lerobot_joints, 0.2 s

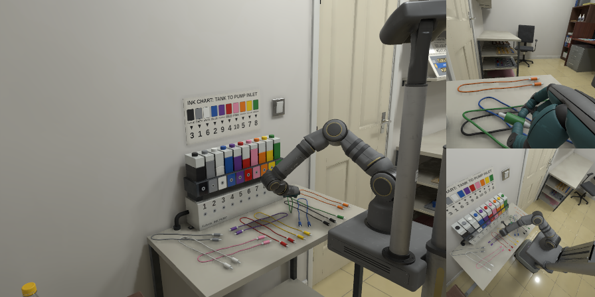R joints 1 50 39 97 109 -93 27, 480 48 79, 54 -38 -76, -57 -82 1, 0, tips 14 31 90, 15 51 92, 5 38 53. Torso joints 532. Base. Camera -468 1073 696, 79 -56 -26, -59 -81 -5
{"j1.pos": 1.4, "j2.pos": 50.0, "j3.pos": 39.4, "j4.pos": 97.4, "j5.pos": 108.5, "j6.pos": -93.2, "j7.pos": 26.7, "grip.pos": 1, "thumb_x.pos": 14.4, "thumb_y.pos": 31.2, "thumb_z.pos": 90.2, "index_x.pos": 15.5, "index_y.pos": 50.7, "index_z.pos": 92.0, "middle_x.pos": 5.2, "middle_y.pos": 37.8, "middle_z.pos": 52.8, "t1.pos": 532.3, "forward.pos": 0.0, "left.pos": 0.0, "turn_left.pos": 0.0}

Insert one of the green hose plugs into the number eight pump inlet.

{"j1.pos": 2.2, "j2.pos": 47.5, "j3.pos": 39.5, "j4.pos": 102.9, "j5.pos": 97.3, "j6.pos": -83.3, "j7.pos": 18.2, "grip.pos": 0, "thumb_x.pos": 17.9, "thumb_y.pos": 51.3, "thumb_z.pos": 75.7, "index_x.pos": 19.5, "index_y.pos": 30.0, "index_z.pos": 76.7, "middle_x.pos": 5.2, "middle_y.pos": 37.8, "middle_z.pos": 52.7, "t1.pos": 532.3, "forward.pos": 0.0, "left.pos": -0.2, "turn_left.pos": 0.0}
